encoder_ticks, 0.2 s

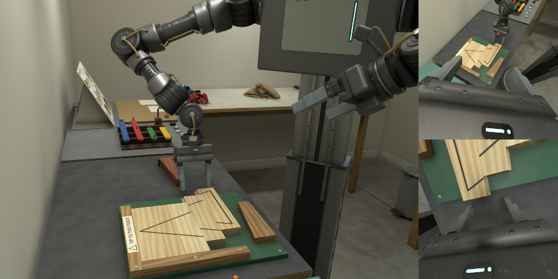R joints 54 59 -112 124 -24 -43 -100, 317 -273 891, 23 23 -94, 71 -71 0, 68. L joints 75 41 -72 106 -57 25 -137, 479 80 1206, -18 -80 -58, -90 37 -22, 110. Torso joints 923. Base. Camera 1166 205 1361, -84 -43 -32, -47 88 4
2658,2714,776,3456,1775,1564,908,68,2903,2515,1233,3255,1404,2332,484,110,923,0,0,2048

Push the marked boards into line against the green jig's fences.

2667,2698,780,3449,1756,1565,929,38,2903,2515,1233,3254,1404,2333,484,110,923,0,0,2048
